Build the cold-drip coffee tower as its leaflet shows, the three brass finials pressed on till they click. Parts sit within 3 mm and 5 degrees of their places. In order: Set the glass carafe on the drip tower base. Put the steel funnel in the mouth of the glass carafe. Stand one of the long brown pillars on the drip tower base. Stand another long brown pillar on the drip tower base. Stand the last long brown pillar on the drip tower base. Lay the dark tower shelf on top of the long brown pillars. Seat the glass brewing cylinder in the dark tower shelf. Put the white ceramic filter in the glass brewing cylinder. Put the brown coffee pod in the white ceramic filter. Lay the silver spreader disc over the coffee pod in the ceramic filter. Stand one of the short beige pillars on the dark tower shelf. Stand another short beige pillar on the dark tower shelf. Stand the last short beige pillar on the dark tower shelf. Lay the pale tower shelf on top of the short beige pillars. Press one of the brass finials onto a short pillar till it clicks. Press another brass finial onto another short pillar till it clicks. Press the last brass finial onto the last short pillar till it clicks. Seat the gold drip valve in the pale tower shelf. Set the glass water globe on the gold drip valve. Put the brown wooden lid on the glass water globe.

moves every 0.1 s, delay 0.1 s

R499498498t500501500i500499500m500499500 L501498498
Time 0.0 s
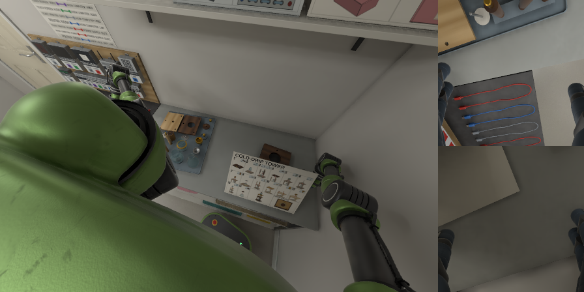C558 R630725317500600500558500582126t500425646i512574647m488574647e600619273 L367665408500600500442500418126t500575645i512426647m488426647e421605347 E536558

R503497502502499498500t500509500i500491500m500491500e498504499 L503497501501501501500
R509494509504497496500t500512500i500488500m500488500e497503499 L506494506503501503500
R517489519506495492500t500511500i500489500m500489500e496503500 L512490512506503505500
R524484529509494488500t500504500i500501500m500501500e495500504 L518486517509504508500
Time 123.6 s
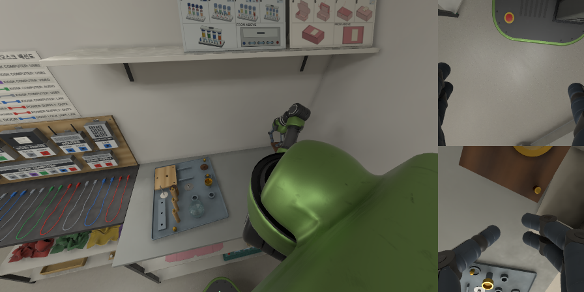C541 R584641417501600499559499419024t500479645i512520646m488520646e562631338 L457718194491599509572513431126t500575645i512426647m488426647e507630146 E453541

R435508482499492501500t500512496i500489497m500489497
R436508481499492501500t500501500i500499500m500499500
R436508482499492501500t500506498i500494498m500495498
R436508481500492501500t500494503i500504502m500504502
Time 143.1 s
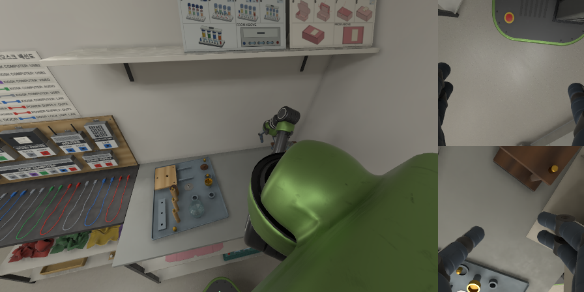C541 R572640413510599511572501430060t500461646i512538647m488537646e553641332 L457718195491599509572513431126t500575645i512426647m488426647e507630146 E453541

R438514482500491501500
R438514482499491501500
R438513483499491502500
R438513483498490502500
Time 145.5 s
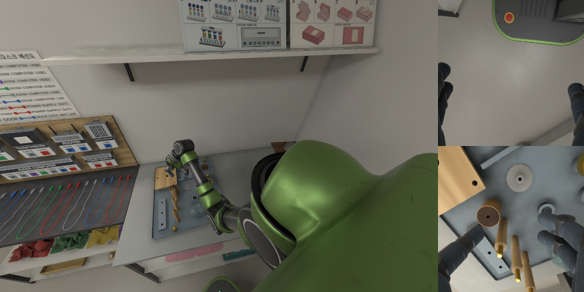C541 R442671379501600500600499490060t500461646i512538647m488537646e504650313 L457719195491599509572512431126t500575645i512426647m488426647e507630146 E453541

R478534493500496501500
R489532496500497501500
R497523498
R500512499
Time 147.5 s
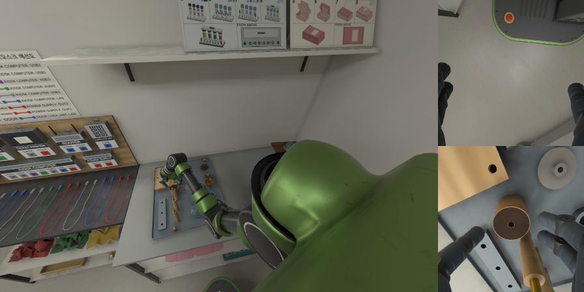C541 R434692377500600500600500496060t500461646i512538647m488537646e505651310 L457719195491599509572512431126t500575645i512426647m488426647e507630146 E453541

R501509499
hold
hold
Rt500504500i500496500m500496500
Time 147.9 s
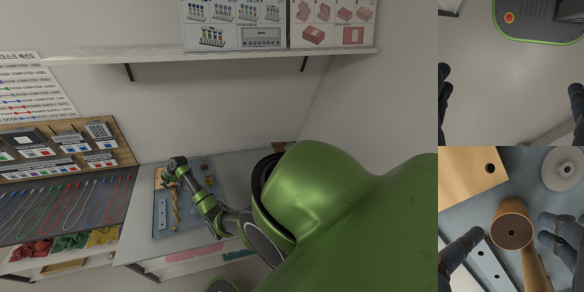C541 R434695377500600500600500496060t500461646i512538647m488537646e505652310 L457719195491599509572512431126t500575645i512426647m488426647e507630146 E453541

Rt500512500i500488500m500488500
Rt500512500i500488500
Ri500492500m500493500
Rt500505498i500496499m500497499
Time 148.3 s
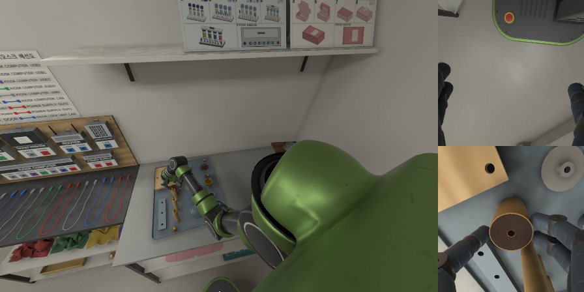C541 R434695377500600500600500496040t500471646i512528647m488528647e505652310 L457719195491599509572512431126t500575645i512426647m488426647e507630146 E453541

Rt500508497i500494498m500494498
Rt500513496i500489497m500490498
hold
Ri500489497
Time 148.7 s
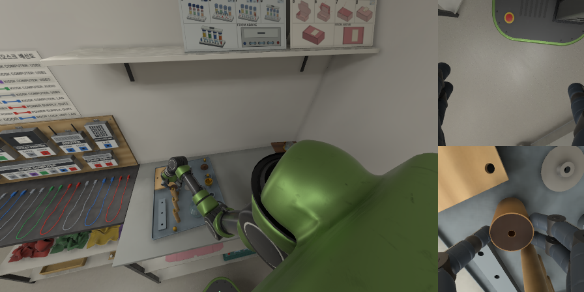C541 R434695377500600500600500496038t500473645i512528646m488527646e505652310 L457719195491599509572512431126t500575645i512426647m488426647e507630146 E453541

Rt500510498i500490498m500493499
Rt500508499i500492499m500494499
Ri500492498
Rt500508498
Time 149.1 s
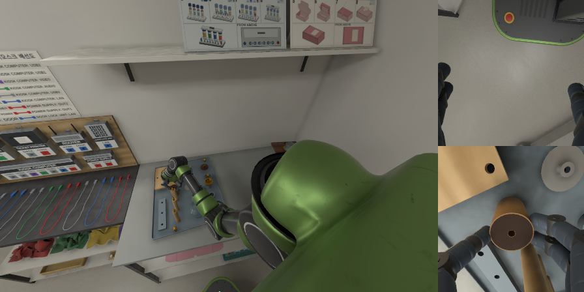C541 R434695377500600500600500496038t500472645i512528647m488527646e505652310 L457719195491599509572512431126t500575645i512426647m488426647e507630146 E453541

hold
R500497500
R501488500
R502477500500501500500
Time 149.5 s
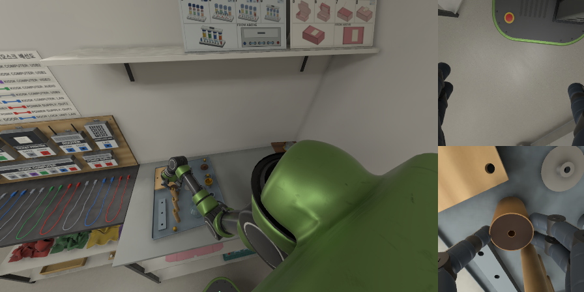C541 R434694377500600500600500496038t500472645i512528646m488527646e505651310 L457719195491599509572512431126t500575645i512426647m488426647e507630146 E453541

R509465503500502500500
R517459507500504500500
R530461514500506500500
R541468519500507500500
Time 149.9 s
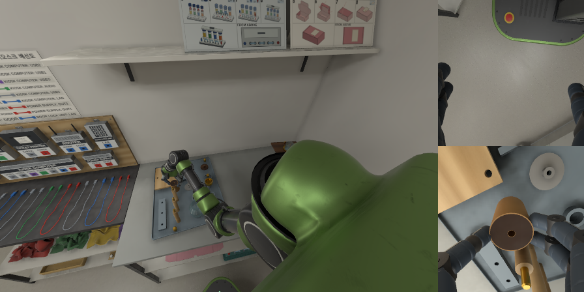C541 R435681379500600500600500493038t500472645i512528646m488527646e503651312 L455718195491599508572512432126t500575645i512426647m488426647e506629147 E453541

R550474523500508500500t500509498i500491498m500493498
R555476525500509499500t500508498i500492498m500494498
R557476527500509499500
R557477527500509499500t500509498i500491498
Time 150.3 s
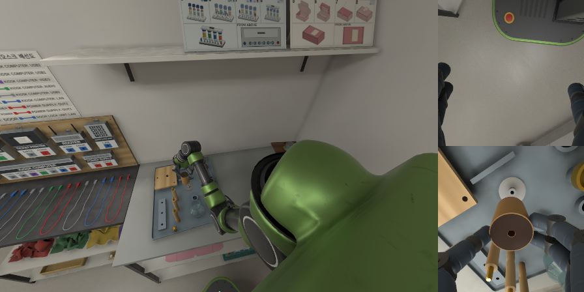C541 R458673388500600500598500481038t500472645i512528646m488526646e512651315 L457718195491599509572513431126t500575645i512426647m488426647e507630146 E453541

R557477527500509499500t500508498i500492498
R557477526500509499500m500494499
R557476526500509499500
R557477526500508500500
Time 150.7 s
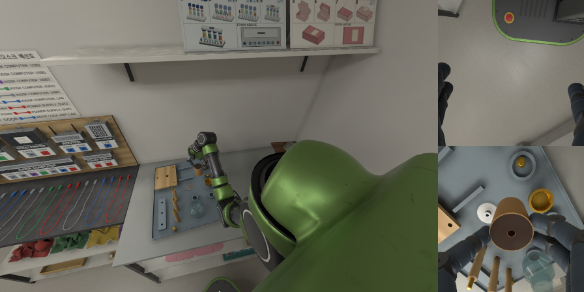C541 R478665398500600500596500471038t500472645i512528646m488527646e518650320 L457718195491599509572513431126t500575645i512426647m488426647e507630146 E453541

R558477525500508500500
R558476524500509499500
R559476522500509499500
R559476522500509499500i500491498
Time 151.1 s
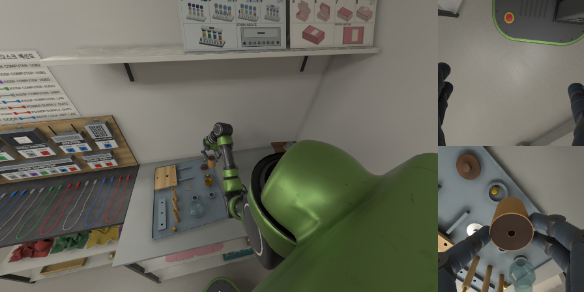C541 R498657407500600500592500461038t500472645i512528646m488526646e525646327 L457718195491599509572513431126t500575645i512426647m488426647e507630146 E453541

R559477520500509499500i500492498
R559476519500509499500
R560476517500509500500
R561476516501509500500
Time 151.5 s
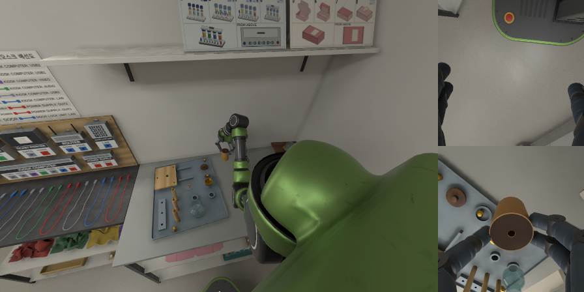C541 R519649414500600500587499451038t500472645i512528646m488526646e533642334 L457718195491599509572513431126t500575645i512426647m488426647e507630146 E453541

R561476514503509500500
R561475513505509499500
R561476511505509499500
R561476509505508499500
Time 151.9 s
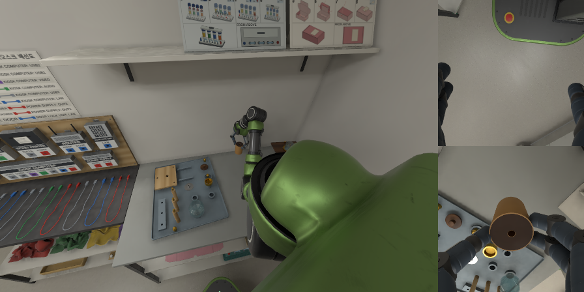C541 R541641419501600504581502442038t500472645i512528646m488526646e543637338 L457718194491599509572513431126t500575645i512426647m488426647e507630146 E453541

R562476508504508499500
R562476507504509498500
R562476507503509498500
R562477506502509498500
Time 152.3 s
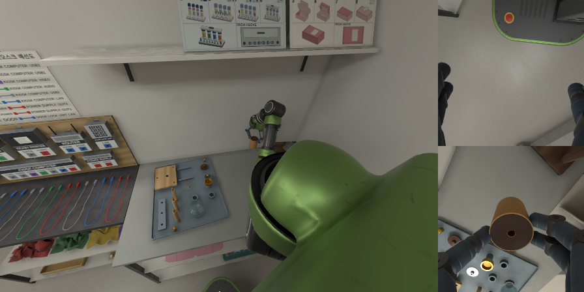C541 R563633422503600508575503434038t500472645i512528646m488526646e554632341 L457718195491599509572513431126t500575645i512426647m488426647e507630146 E453541

R562477505501509499500
R562476504499509500500
R563476504497509501500
R563476505495509501500i500491498m500493498
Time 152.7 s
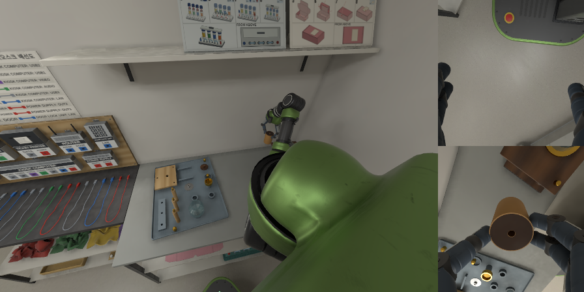C541 R585625424503600507567503426038t500472645i512528646m488526646e565622345 L457718195491599509572513431126t500575645i512426647m488426647e507630146 E453541

R562477505494509501500
R560477505494508502500t500510498i500490498m500492498
R554480504495508502500t500511497i500489497m500492498
R547485503498507501500t500512497m500491498
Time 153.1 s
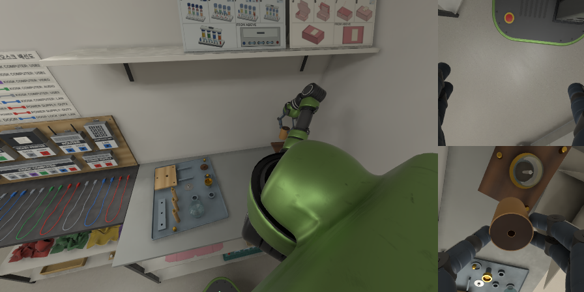C541 R606618426500600498559498419038t500472645i512528646m488526646e577605349 L457718195491599509572513431126t500575645i512426647m488426647e507630146 E453541

R538499502500506499500
R530512501501504499500
R518521501500503499500
R509523500t500510498i500491498m500493498
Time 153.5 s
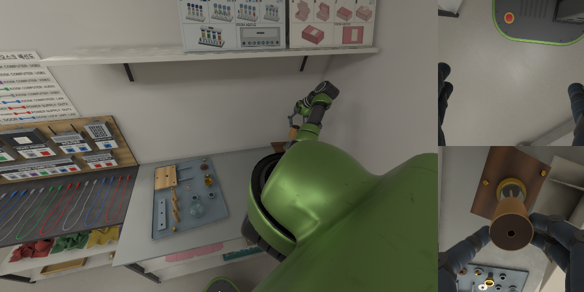C541 R618620427500600498554498416037t500472645i512527646m488526646e582599348 L457718195491599509572513431126t500575645i512426647m488426647e507630146 E453541

R502516500t500508499i500492499m500495499
hold
Rt500508498i500492498
R498499498
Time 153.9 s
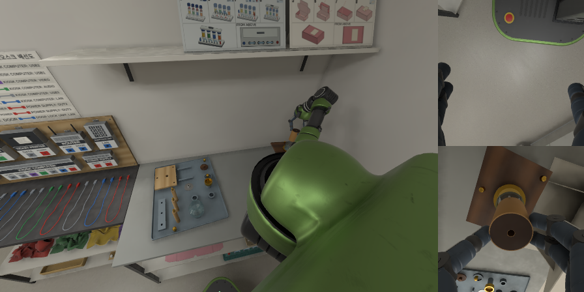C541 R619625427501600498553498416038t500472646i512528647m488526646e582601347 L457718194491599509572513431126t500575645i512426647m488426647e507630146 E453541

hold
hold
R499499499501500500500
R499500498502500500500
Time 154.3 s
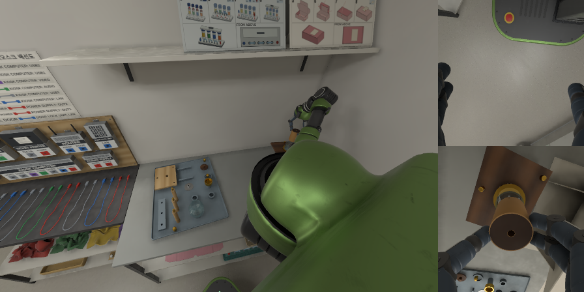C541 R619625427501600498554498416038t500472645i512528646m488526646e582602347 L457718195491599509572513431126t500575645i512426647m488426647e507630146 E453541

R499502497503500500500
R499503497
R499503498
R499503499
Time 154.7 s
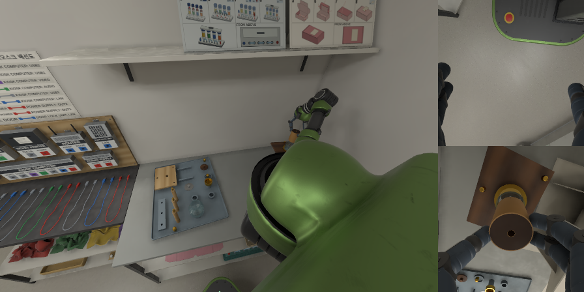C541 R619626426501600501554500416038t500472645i512528646m488526646e582604346 L457718194491599509572513431126t500575645i512426647m488426647e507630146 E453541

R499504499
R499504499
R499504499
R499504499
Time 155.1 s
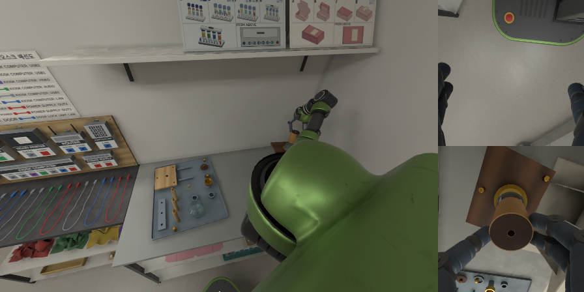C541 R619628426501600500554500416038t500472645i512528646m488526646e582605346 L457718194491599509572513431126t500575645i512426647m488426647e507630146 E453541

R500505499
R500505499
R500506499
R499506499
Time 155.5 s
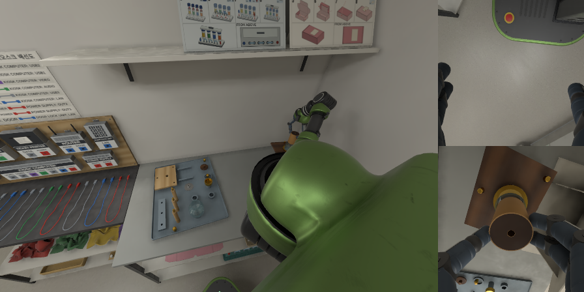C541 R619630426501600500554500416038t500472645i512528646m488526646e581606345 L457718195491599509572513431126t500575645i512426647m488426647e507630146 E453541

R499506499
R499505499
R499505499
R499506499
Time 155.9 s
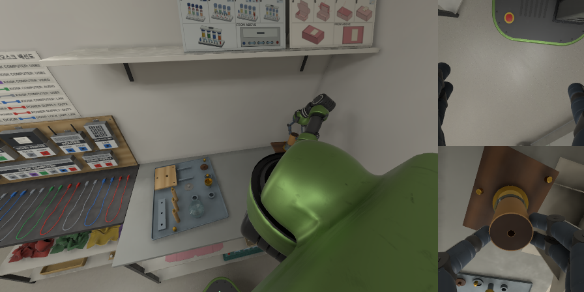C541 R619632426501600500554500416038t500472645i512528646m488526646e581607345 L457718194491599509572513431126t500575645i512426647m488426647e507630146 E453541

R499506499
R499506499
R499506499
R499506499
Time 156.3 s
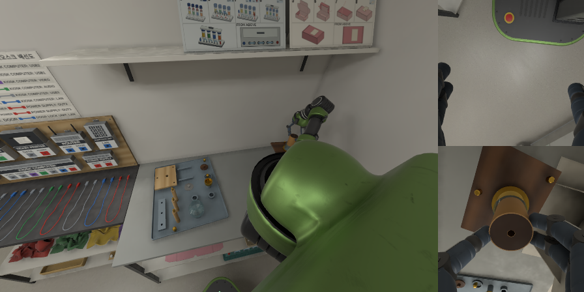C541 R619635426501600500554500416038t500472645i512528646m488526646e581609345 L457718194491599509572513431126t500575645i512426647m488426647e507630146 E453541

R499506499
R499506499
R499506499
R499506499
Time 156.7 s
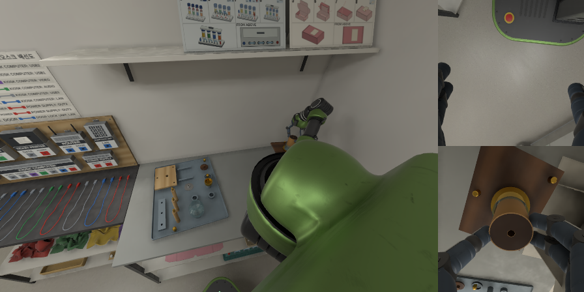C541 R619637426501600500554500416038t500472645i512528646m488526646e580610344 L457718195491599509572513431126t500575645i512426647m488426647e507630146 E453541

R499505499
R500506499
R500506499
R499506499
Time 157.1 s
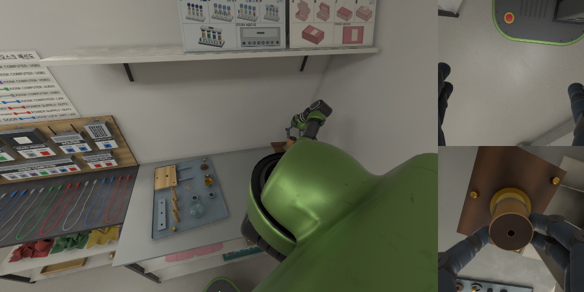C541 R619640426501600500554500416038t500472645i512528646m488526646e580611344 L457718194491599509572513431126t500575645i512426647m488426647e507630146 E453541

R499506499
R499506499
R499506499
R499505499
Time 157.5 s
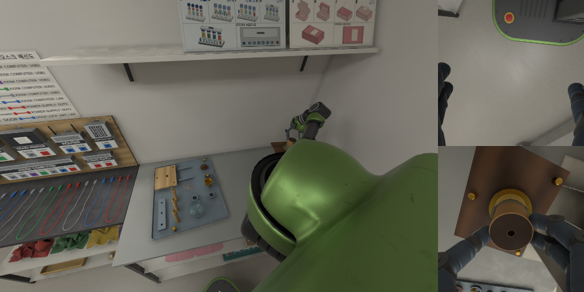C541 R619642426501600500554500416038t500472645i512528646m488526646e580612343 L457718195491599509572513431126t500575645i512426647m488426647e507630146 E453541

R499505499
R499506499
R499506499
R500505499
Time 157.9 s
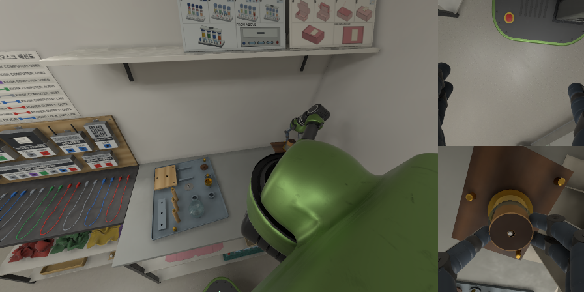C541 R619645426501600500554500416038t500472645i512528646m488526646e580613343 L457718195491599509572513431126t500575645i512426647m488426647e507630146 E453541

R500504499
hold
R499501499
R499500499
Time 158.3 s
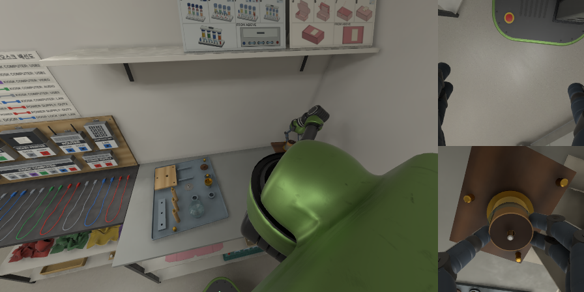C541 R619646426501600500554500416038t500472645i512528646m488526646e579613343 L457718194491599509572513431126t500575645i512426647m488426647e507630146 E453541

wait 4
R498499499
hold
hold
hold
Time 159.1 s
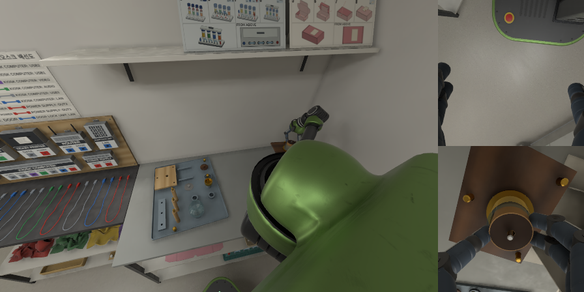C541 R618646426501600500554500416038t500472645i512528646m488526646e579613343 L457718195491599509572513431126t500575645i512426647m488426647e507630146 E453541

Rt500506499i500494499m500496499
R499499499t500502500i500498500m500499500
Rt500499500i500501500m500501500
Rt500498500i500502500m500502500
Rt500497500i500503500m500503500
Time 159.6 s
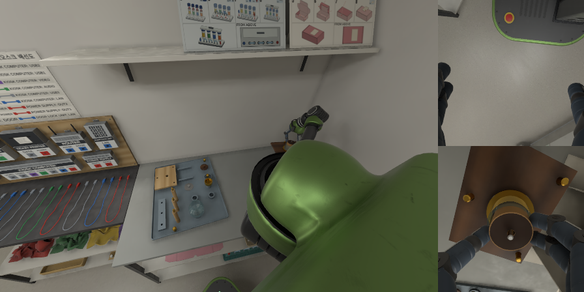C541 R618646426501600500554500416041t500470646i512529647m488528646e579614343 L457718195491599509572513431126t500575645i512426647m488426647e507630146 E453541

Rt500496500i500504500m500504500
Rt500492500i500507500m500508500
R499499499
Rm500506500
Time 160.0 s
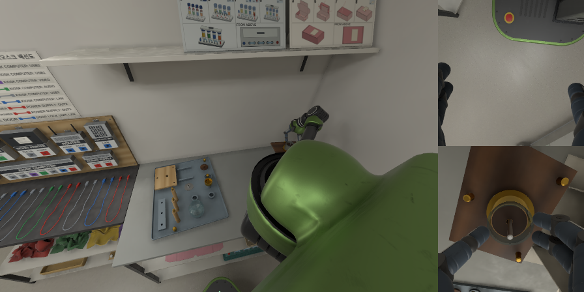C541 R618646426501600500554500416053t500464646i512535647m488534646e579613343 L457718195491599509572513431126t500575645i512426647m488426647e507630146 E453541

hold
R499497499
R499489499
R497479499t500504500i500496500m500496500
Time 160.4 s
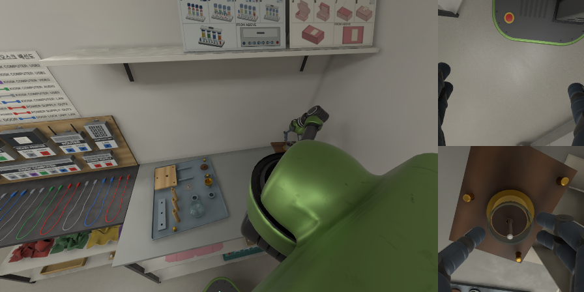C541 R618645426501600500554500416057t500462646i512536647m488536646e579613343 L457718195491599509572513431126t500575645i512426647m488426647e507630146 E453541

R491471497500499500500t500512500i500488500m500488500
R482470495t500512500i500488500
R472480493500498500500t500512500i500488500m500488500
R462493491500497500500t500507498i500495499m500495499
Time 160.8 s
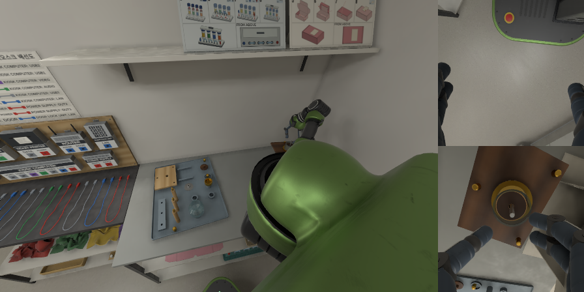C541 R613636425501600501555500416035t500474646i512525647m488526646e578614344 L457718194491599509572513431126t500575645i512426647m488426647e507630146 E453541

R453505489499496500500t500503500i500497500m500498500
R446511488499495500500t500505499i500496499m500497500
R441515486499495501500t500512497i500490498m500491498
R438516485500494501500t500502500i500498500m500499500
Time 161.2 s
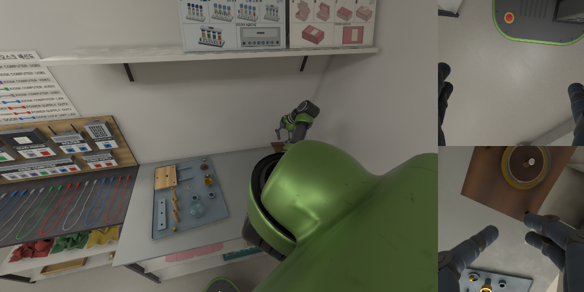C541 R596639421501600500559500419023t500480644i512520646m488521646e568625341 L457718195491599509572513431126t500575645i512426647m488426647e507630146 E453541

R437516485500494501500t500497501i500502501
R437516485500494500500m500503501
R437516485499495500500
R437516485499495501500
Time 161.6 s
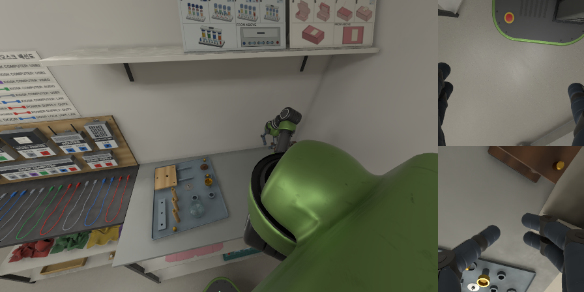C541 R574645416501600501565500424026t500478645i512521647m488521646e557636335 L457718195491599509572513431126t500575645i512426647m488426647e507630146 E453541

R437516485500495501500
R437516485500495501500
R437516485500495500500
R437516485500494500500
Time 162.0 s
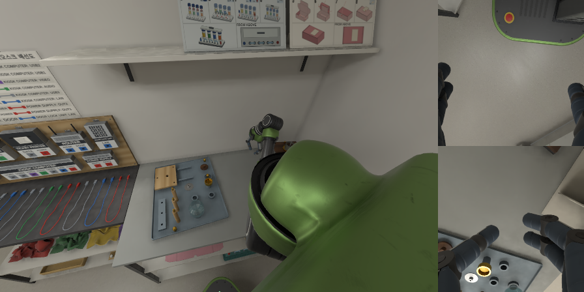C541 R551651411501600501569500428027t500478645i512521647m488521646e546644329 L457718194491599509572513431126t500575645i512426647m488426647e507630146 E453541

R437516485500494500500
R437516485500494501500
R437515485500495501500
R437516485500495501500
